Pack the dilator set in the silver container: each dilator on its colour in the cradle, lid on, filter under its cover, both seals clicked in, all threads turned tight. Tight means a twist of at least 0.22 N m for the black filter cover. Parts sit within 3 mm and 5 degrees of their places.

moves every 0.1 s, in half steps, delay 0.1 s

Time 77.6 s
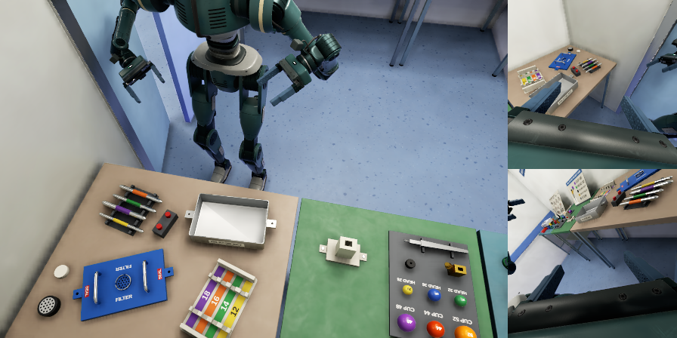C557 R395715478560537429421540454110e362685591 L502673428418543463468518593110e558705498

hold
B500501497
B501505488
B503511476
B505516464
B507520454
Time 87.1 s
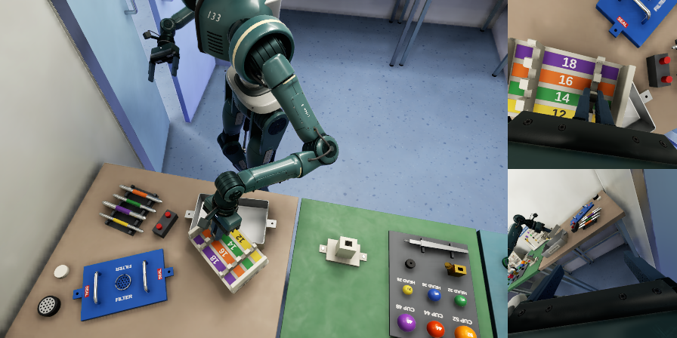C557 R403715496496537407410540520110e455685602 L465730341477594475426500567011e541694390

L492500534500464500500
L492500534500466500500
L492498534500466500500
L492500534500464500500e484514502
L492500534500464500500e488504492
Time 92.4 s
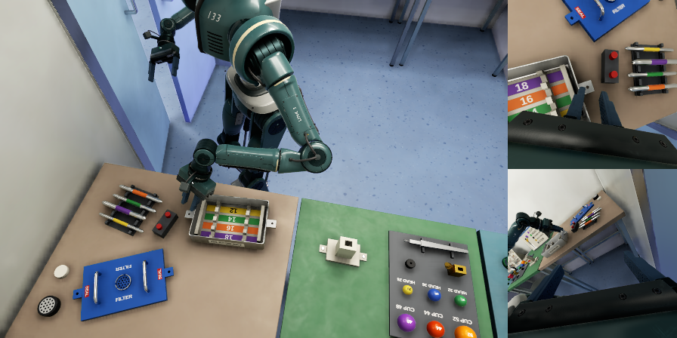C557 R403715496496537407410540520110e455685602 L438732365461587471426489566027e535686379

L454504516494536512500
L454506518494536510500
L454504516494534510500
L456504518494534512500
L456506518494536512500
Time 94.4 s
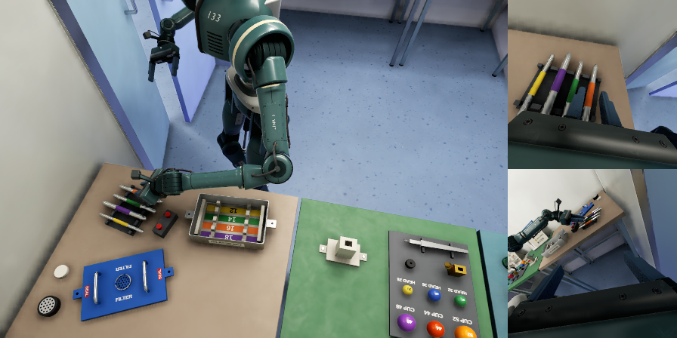C557 R403715496496537407410540520110e455685602 L396737382429565528536499593027e510692375

hold
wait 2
L494508502500502500500
L488518504
L484532506500502500500
L486542506500502502500
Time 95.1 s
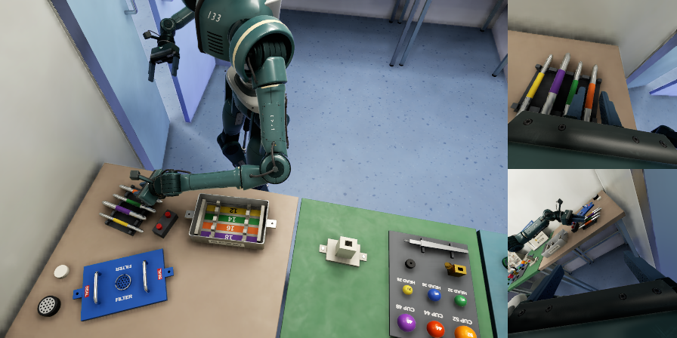C557 R403715496496537407410540520110e455685602 L395739383429565528537499593027e507694376

L490538504
L498528500
L500514500
hold
hold
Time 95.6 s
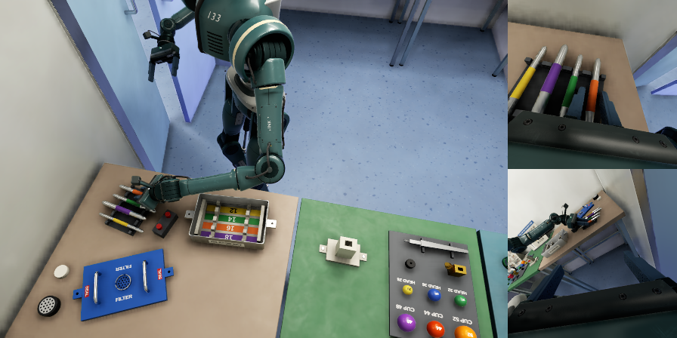C557 R403715496496537407410540520110e455685602 L393747384429564529538500593027e505697378

L500500500500500500473
hold
hold
hold
hold
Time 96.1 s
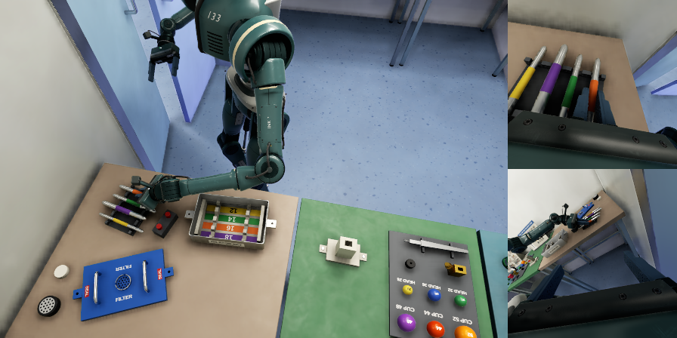C557 R403715496496537407410540520110e455685602 L393747384429564529538500593014e505697378

hold
L500486500
L504472498
L514456494
L532448488500498500500
L560458478502494500500
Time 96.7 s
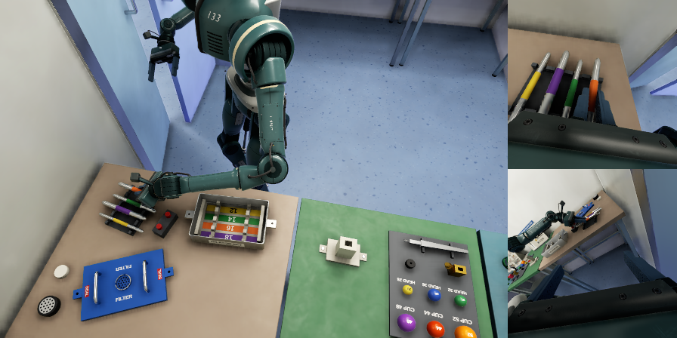C557 R403715496496537407410540520110e455685602 L396738382429564528537500593014e509693375

L582474468502492500500
L592482464500490500500
L596484464500490500500
L598484464502490500500
L592486464502490500500
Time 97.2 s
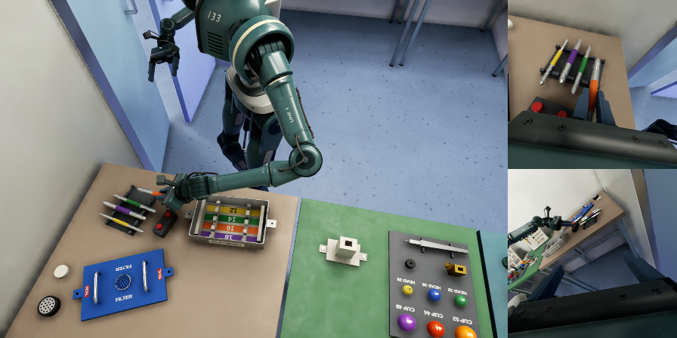C557 R403715496496537407410540520110e455685602 L422733372426564522528499596014e533674370

L564490474500494500500
L536494486
L526496490500498498500e508454492
L526496490500496498500
L526496490500496500500
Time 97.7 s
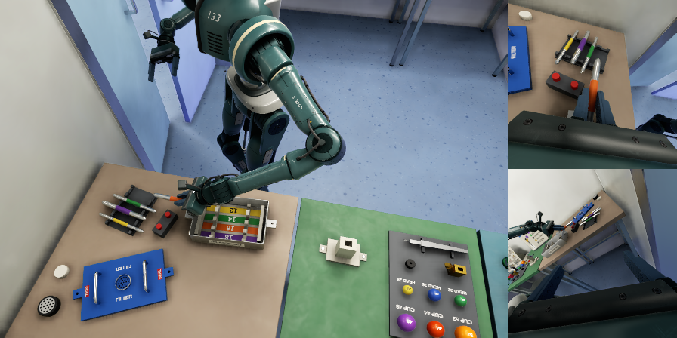C557 R403715496496537407410540520110e455685602 L434730367426565518523499597014e539657368

L524498492
L522496492500498500500
L532494488500496500500
L558490478500494500500
L582488464500492500500e592564584
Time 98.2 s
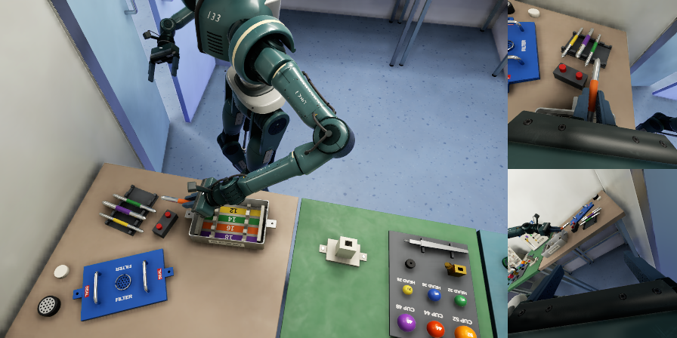C557 R403715496496537407410540520110e455685602 L443729364425565516520499598014e547657373

L594492458498490500500e586578600
L594500460498490500500e566578602
L590510464500492500500e540576592
L578514468500494500500e520570578
L554514478500496500500e508546550
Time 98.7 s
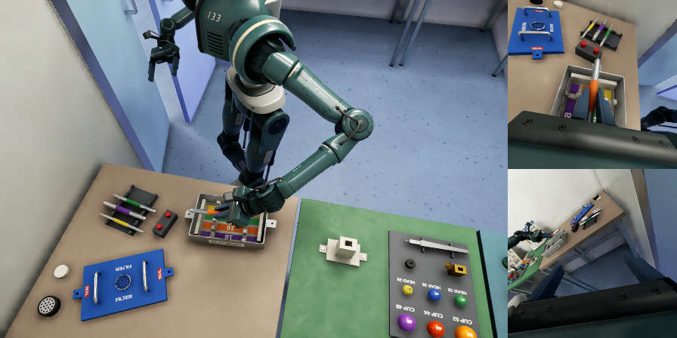C557 R403715496496537407410540520110e455685602 L468730354425565510512499599014e563676399

L530512488e502518522
L512506494e500504506
L504502498e500502502
hold
hold
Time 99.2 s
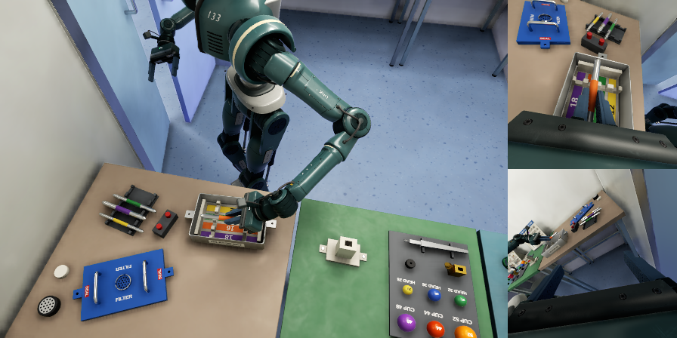C557 R403715496496537407410540520110e455685602 L472731353425565510512499599014e563679402

hold
L500508500500498502500
L500520498
L500536498502500502500
L498544500
L500542500500500500500
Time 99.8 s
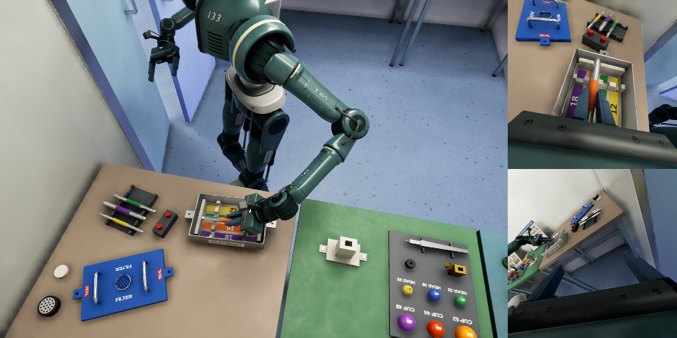C557 R403715496496537407410540520110e455685602 L472737353424564510511498599014e561683402

L500532500
L500520500
L500514500
L500508500
L500504500500500500510
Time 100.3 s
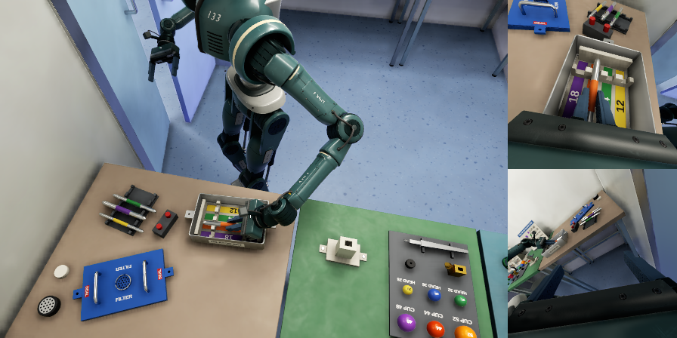C557 R403715496496537407410540520110e455685602 L472744353424564510511499599014e559685402

L500500500500500500505
hold
hold
hold
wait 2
L500490500
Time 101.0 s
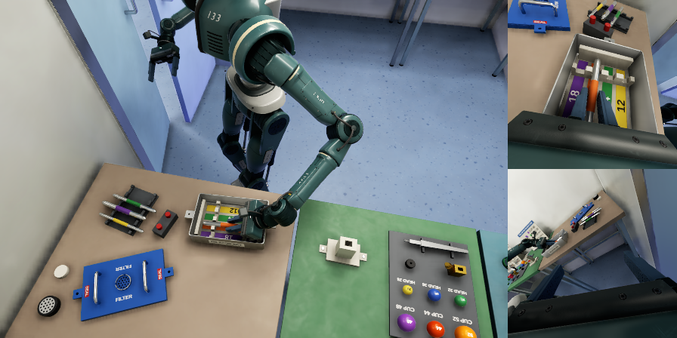C557 R403715496496537407410540520110e455685602 L472744353424564510511499599019e559685402

L500474502
L500452502
L496436502500500500506
L480442504500502500500
L462460510500504500500
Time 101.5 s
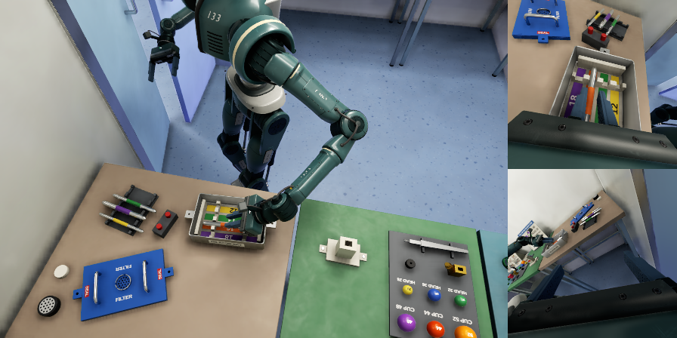C557 R403715496496537407410540520110e455685602 L471733353424564510511499599025e562680401

L436484516500506500500
L416500522500508500500
L406508524500508500500
L404510526500508500500e450492434
L404510526500508500500
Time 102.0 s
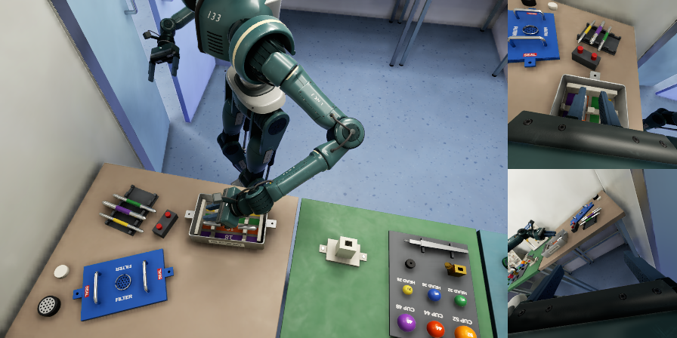C557 R403715496496537407410540520110e455685602 L451731358425564515518499598025e553678387

L404510524500508500500
L404510524500508500500e428520458
L404510524500508500500e424540474
L404510526500508500500e418552486
L402510526498510500500
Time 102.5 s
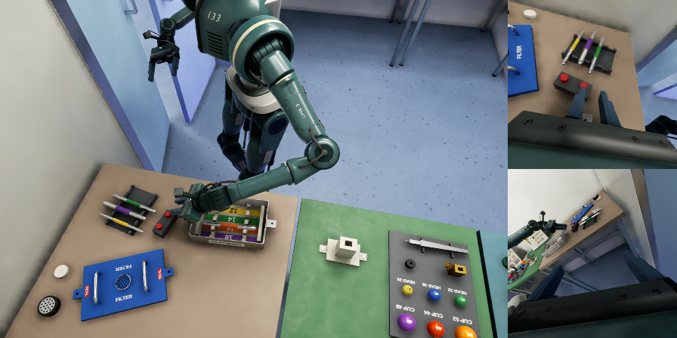C557 R403715496496537407410540520110e455685602 L422734366427565521526498596025e533685376

L402510526498510500500
L402508526500508500500
L410508524500508500500
L422506520500506500500
L446504514500504500500
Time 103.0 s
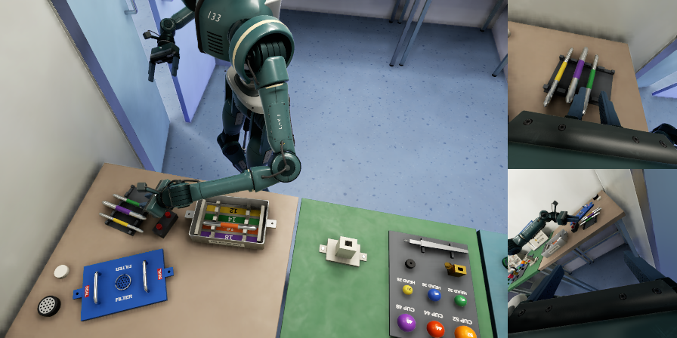C557 R403715496496537407410540520110e455685602 L399736372429565526534499594025e508696377

L468504508
L486502504
hold
hold
hold
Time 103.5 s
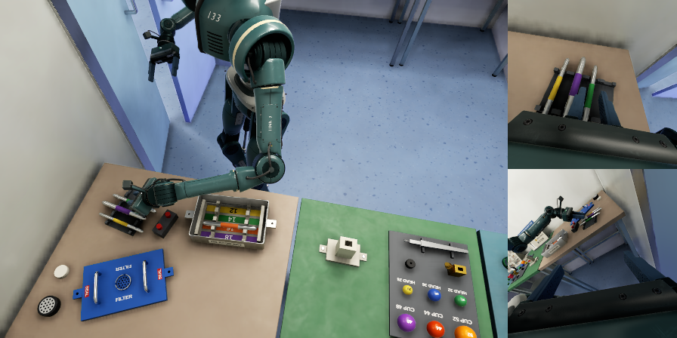C557 R403715496496537407410540520110e455685602 L393737374429565527535499594025e504697378

hold
L494508502500502502500
L488520504500504502500
L486534506500504500500
L486540504500504500500
L490536502
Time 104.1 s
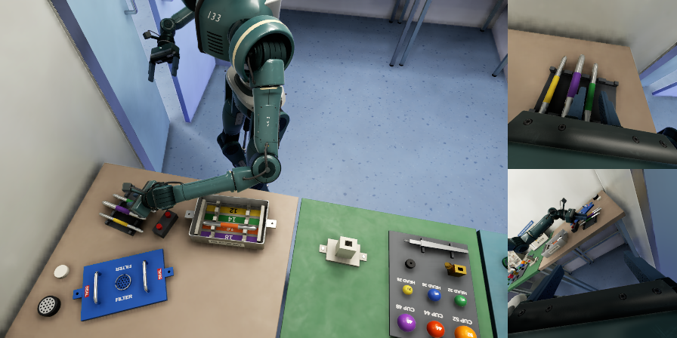C557 R403715496496537407410540520110e455685602 L390745375429564530538499592025e500699380

L496526502
L500514500
L502506500
hold
L500500500500500500475
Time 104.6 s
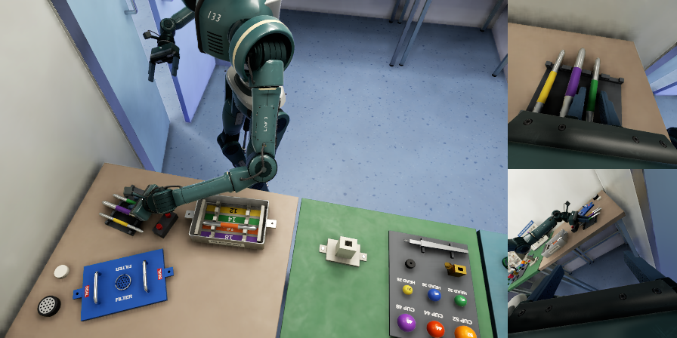C557 R403715496496537407410540520110e455685602 L390747375429564530538499593025e499700382

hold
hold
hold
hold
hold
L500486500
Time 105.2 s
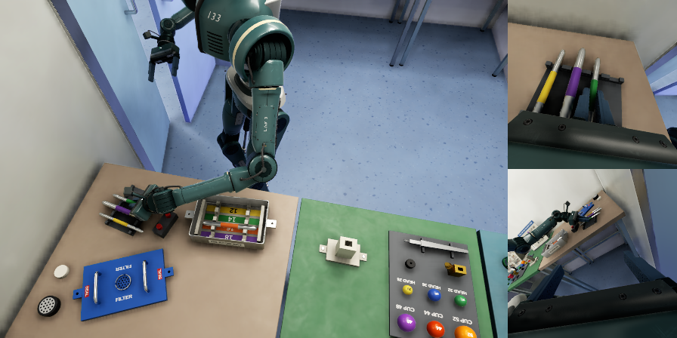C557 R403715496496537407410540520110e455685602 L390747375429564530538499593012e499700382

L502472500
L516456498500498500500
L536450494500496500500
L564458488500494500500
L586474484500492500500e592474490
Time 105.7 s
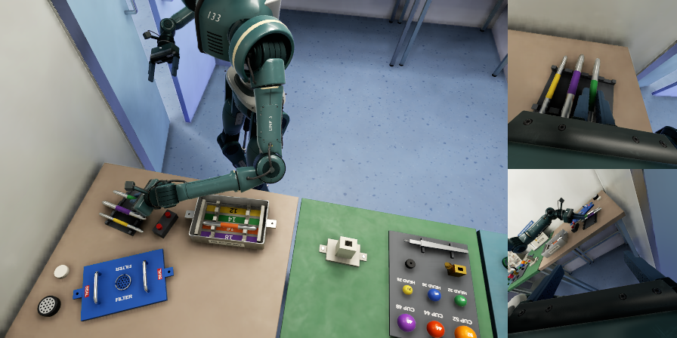C557 R403715496496537407410540520110e455685602 L397737373429565527535499594013e509696377

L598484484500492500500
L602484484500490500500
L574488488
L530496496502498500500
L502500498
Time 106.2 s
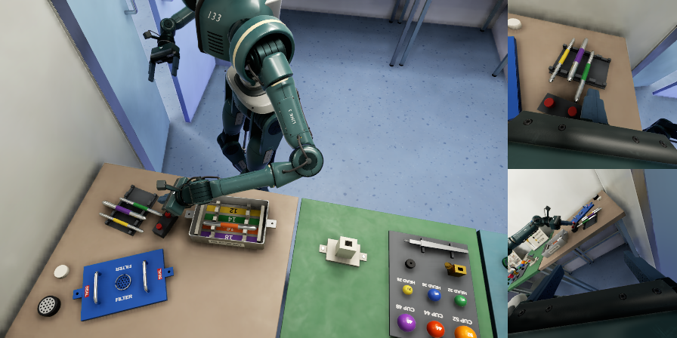C557 R403715496496537407410540520110e455685602 L418733370427565522529499596000e530686376

hold
hold
L488502502500502500525
L472504502498502500500
L448508504496506502500
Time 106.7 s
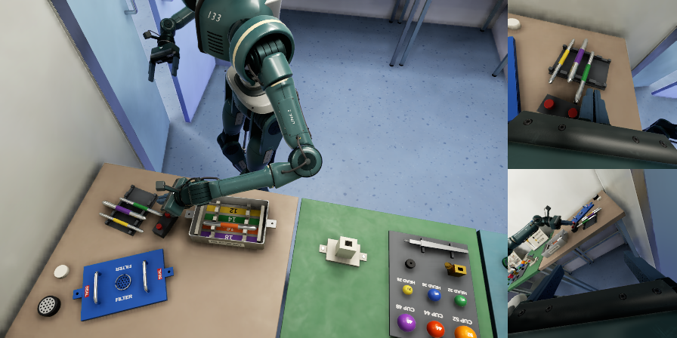C557 R403715496496537407410540520110e455685602 L415734370427564523530499596010e527688376

L428512506496508502500
L418514508496508502500
L422512508494508502500
L442508508494506500500
L464504504498504500500
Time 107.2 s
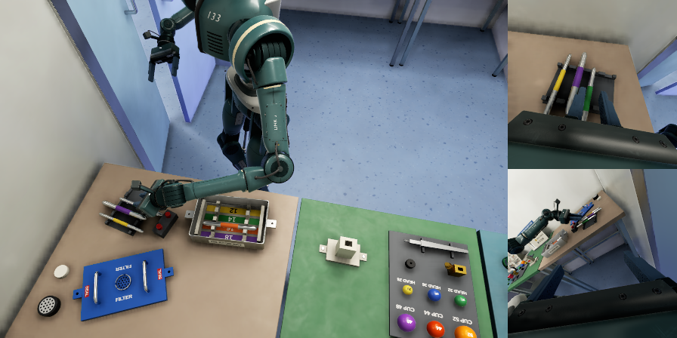C557 R403715496496537407410540520110e455685602 L394737372428565526537504593025e507696378

L484502502
hold
L500500500
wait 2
L500510500
L500520500498500500500
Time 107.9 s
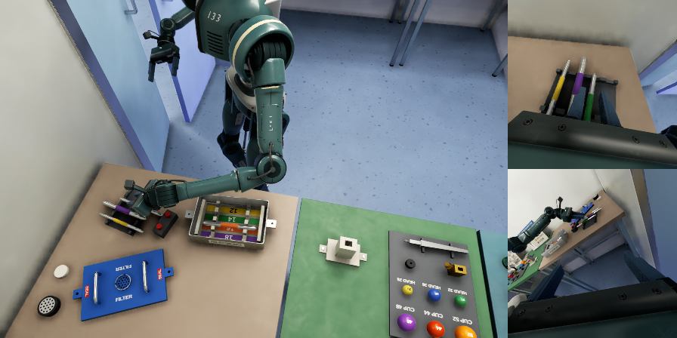C557 R403715496496537407410540520110e455685602 L393737372428564526537504593025e505697378

L500534500
L500542500
L500538500
L500526500
hold
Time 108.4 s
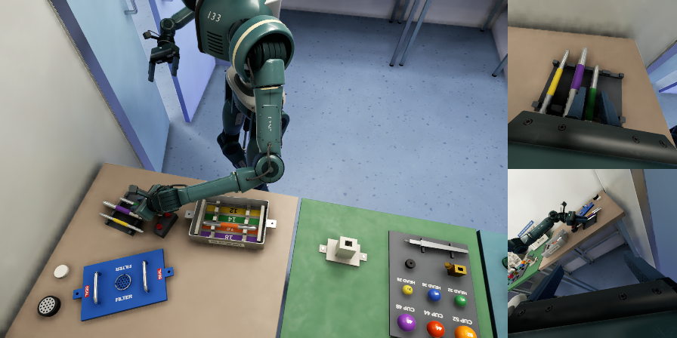C557 R403715496496537407410540520110e455685602 L393746372428565526538505593025e503700381

L502504498
hold
L500500500500500500475
hold
hold
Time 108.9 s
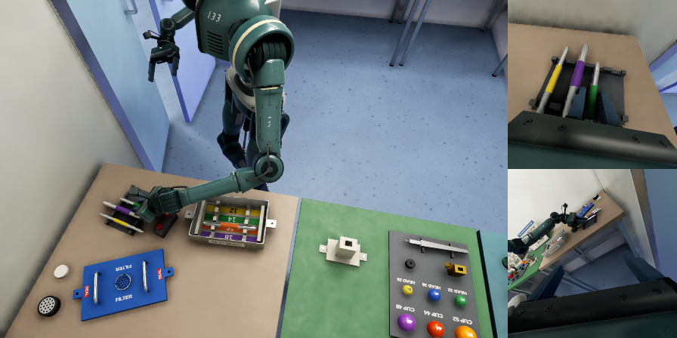C557 R403715496496537407410540520110e455685602 L393747372428565526538505593015e503700381

hold
hold
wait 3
L500488500
L502472498
L510452496500498500500
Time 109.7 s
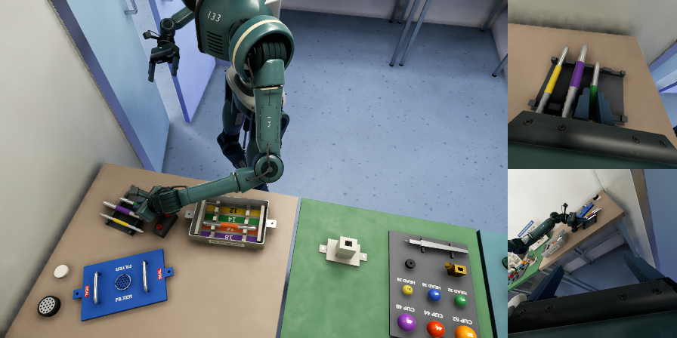C557 R403715496496537407410540520110e455685602 L393746372428565526538505593012e504699380

L522440498
L546446494502496500500
L570462490502494500500e574472488
L586478488502492500500
L594492486502490500500
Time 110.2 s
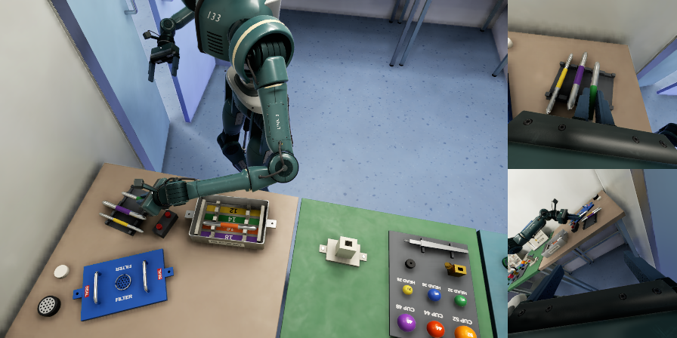C557 R403715496496537407410540520110e455685602 L405733370427565523533504594012e521691376

L598498484502490500500
L598500486504490500500
L596500486504492500500e580440510
L594500486502492498500e576470534
L594500486502490498500e576492554
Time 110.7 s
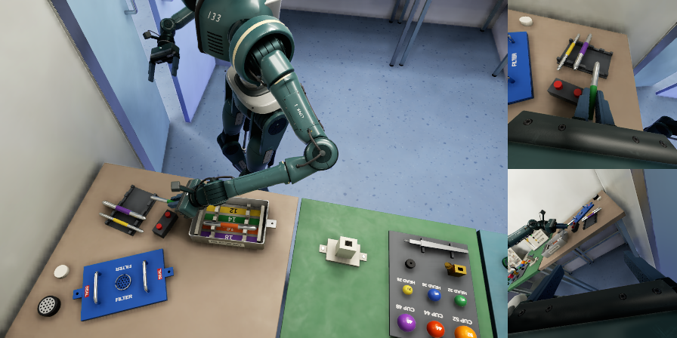C557 R403715496496537407410540520110e455685602 L432732366425564518525502597012e544676379

L598500484502490500500
L602500482502490500500
L602500484502490498500
L594502484502490498500
L584502486502492500500e534524576
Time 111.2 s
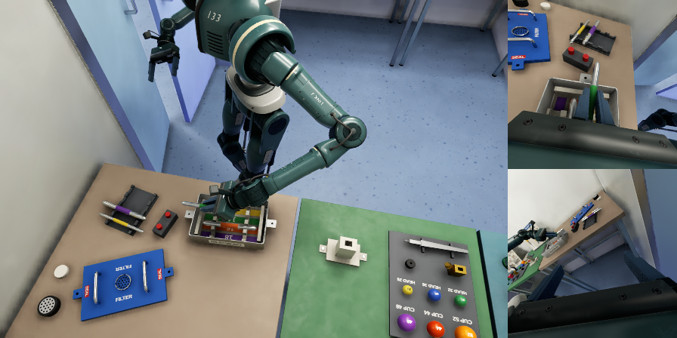C557 R403715496496537407410540520110e455685602 L459731362425565512515500599012e562676397

L562502490502494500500e518532564
L538502494e508524540
L518502496500498498500e500518522
Le496518514
hold
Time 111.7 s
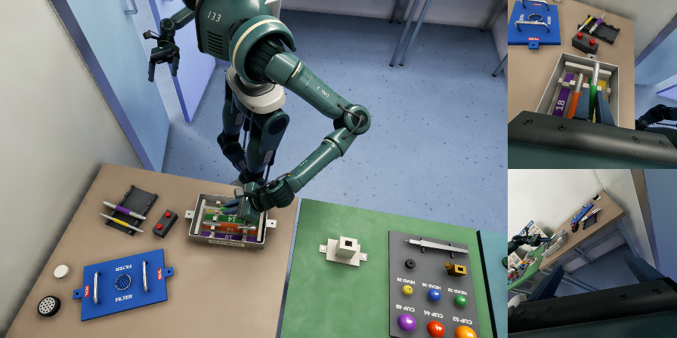C557 R403715496496537407410540520110e455685602 L471731360424565509512499599012e564682408

hold
hold
L500510502
L500522504502498502500
L500536502
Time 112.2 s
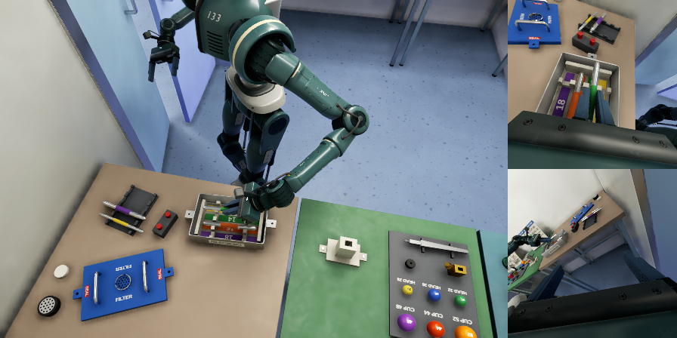C557 R403715496496537407410540520110e455685602 L470734361424564509511499599012e564684408

L500546502
L500542500
L500532500
L500522500
L500514500
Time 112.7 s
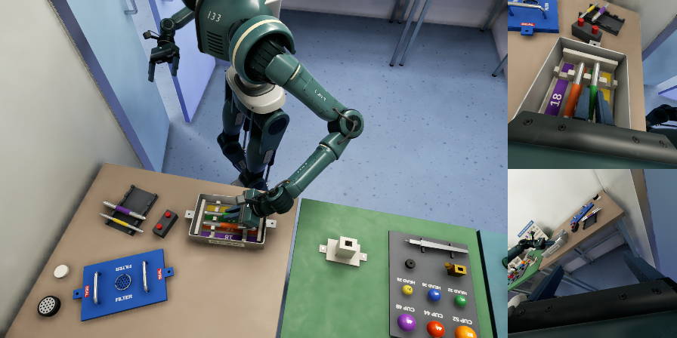C557 R403715496496537407410540520110e455685602 L470743361424564509511498599012e561688409

L502508500
L502504500500500500510
L500502500500500500505
hold
hold
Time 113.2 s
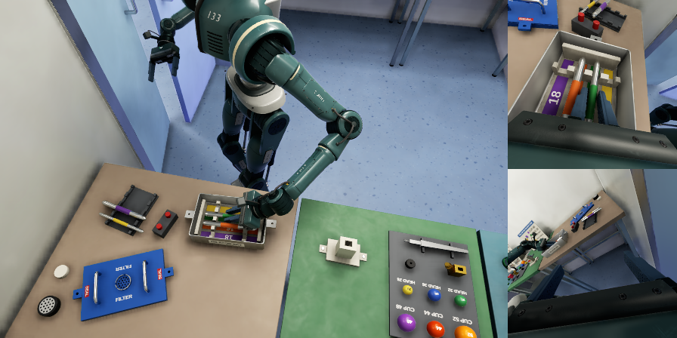C557 R403715496496537407410540520110e455685602 L471745361424564509511498599017e561688409

hold
hold
L500486500
L500472500
L500450502
L496436502500502500507
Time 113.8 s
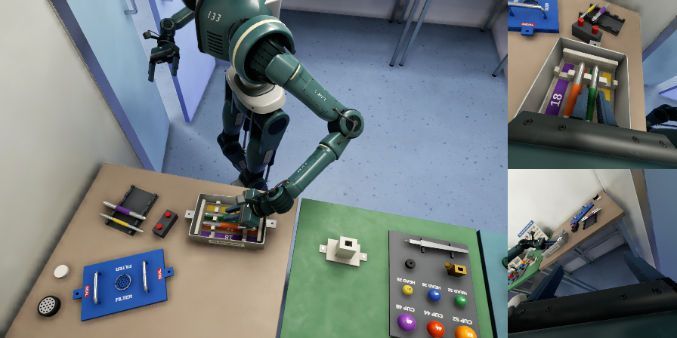C557 R403715496496537407410540520110e455685602 L470738361424564509511498599017e563686409

L478444500
L454462498500504498500
L428484496500508498500
L408502492498510498500
L400510492498510498500
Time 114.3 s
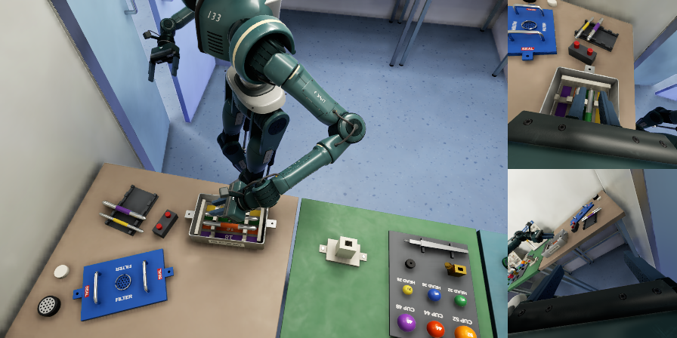C557 R403715496496537407410540520110e455685602 L455730360426565513516499599024e557683396

L398510494500510498500
L398510494500510498500
L400510492498510498500
L400510492498510498500e406534462
L398512494498510498500e398546478
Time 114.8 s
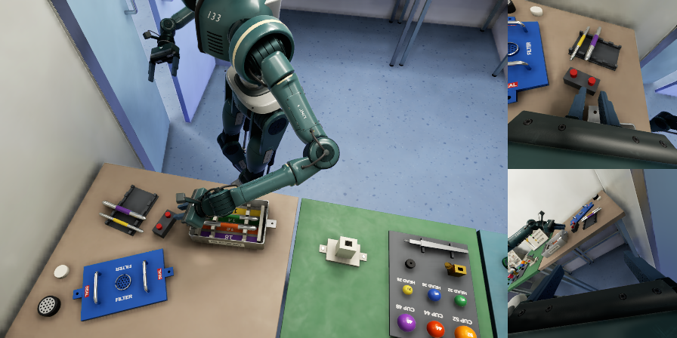C557 R403715496496537407410540520110e455685602 L425734358429567521527499596024e535686378

L396512494498510498500
L396510494498510498500
L396510494500510498500
L398510494500510498500
L404508496498508498500
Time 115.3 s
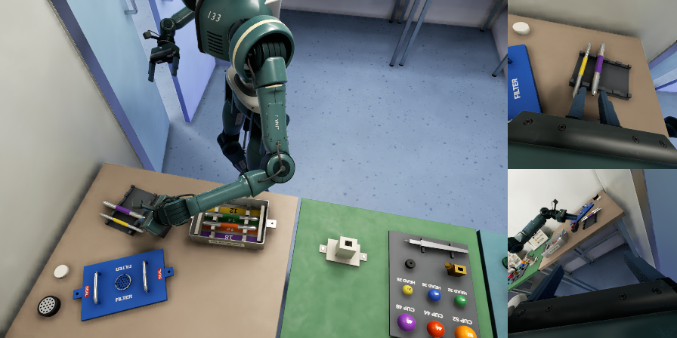C557 R403715496496537407410540520110e455685602 L400736356433569527535498593024e503694376

L416506496498508498500
L440506496
L466504498498502500500
L486502498
L494500498500500500500
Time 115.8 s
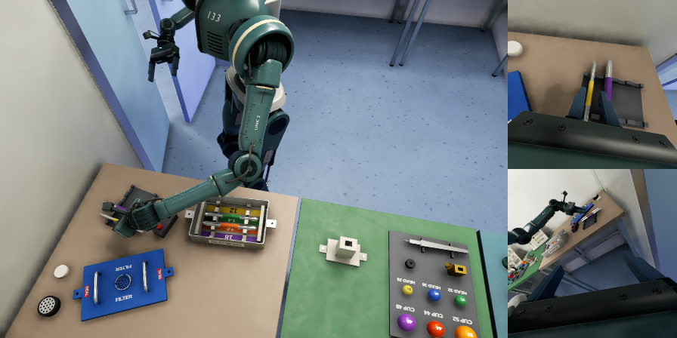C557 R403715496496537407410540520110e455685602 L385738356435570529540499592024e486693377

L498500500
hold
hold
hold
L494508502
L490518506
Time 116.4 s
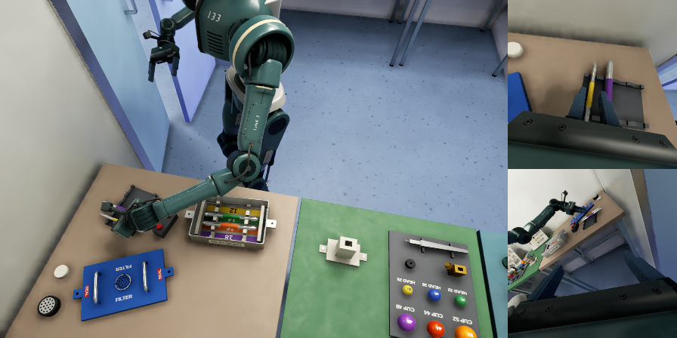C557 R403715496496537407410540520110e455685602 L385738356435570529539499592024e485693377

L486530508
L486540506500498500500
L492536504
L498526500
L500514500
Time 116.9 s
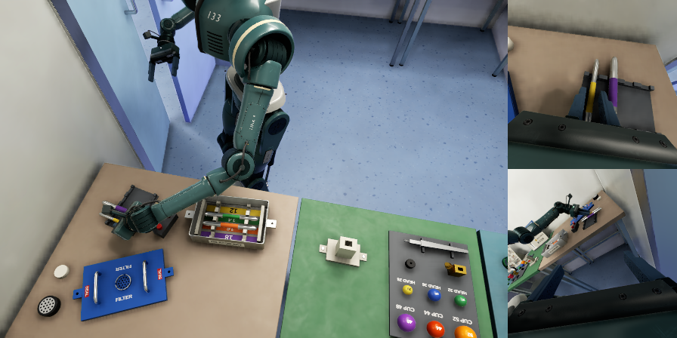C557 R403715496496537407410540520110e455685602 L382746357434570529539499592024e481695380

hold
hold
L500500500500500500476
hold
hold
hold
